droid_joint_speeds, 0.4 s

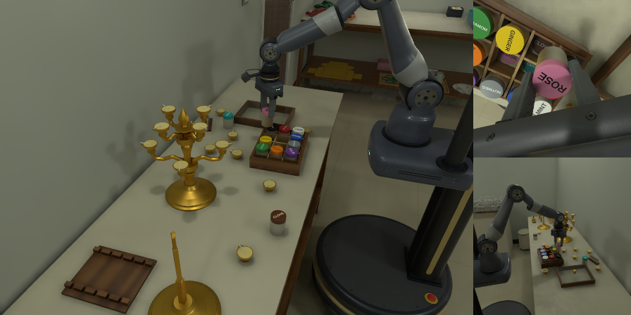R joints -9 40 78 0 62 -36, 549 79 151, 0 0 -100, 71 -71 0, 41. Torso joints 507. Base. Camera 321 1194 729, 24 -79 -57, -96 -30 0

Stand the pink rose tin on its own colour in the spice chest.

[-0.36, -0.20, 0.37, 0.00, -0.17, 0.36, 0.70, 0.000, 0.000, 0.000, 0.000]
